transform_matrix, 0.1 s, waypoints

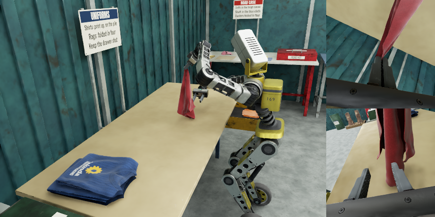R 435 -25 947, -1 96 -28, 100 1 0, 44. L 480 76 1216, 68 -20 -71, 1 96 -27, 2. Base. Camera -108 1711 1620, 40 -84 -37, -91 -41 -5
right matrix: -0.006 1.000 -0.013 0.435 0.284 0.014 0.959 -0.025 0.959 0.002 -0.284 0.947; gripper: 0.044
left matrix: -0.735 0.013 0.678 0.480 -0.171 0.964 -0.205 0.076 -0.656 -0.266 -0.706 1.216; gripper: 0.002
base: 0.000 0.000 0.000

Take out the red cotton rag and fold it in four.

right matrix: -0.008 1.000 -0.013 0.434 0.283 0.015 0.959 -0.023 0.959 0.004 -0.283 0.936
left matrix: -0.735 0.014 0.678 0.480 -0.170 0.964 -0.204 0.075 -0.656 -0.266 -0.707 1.208; gripper: 0.003
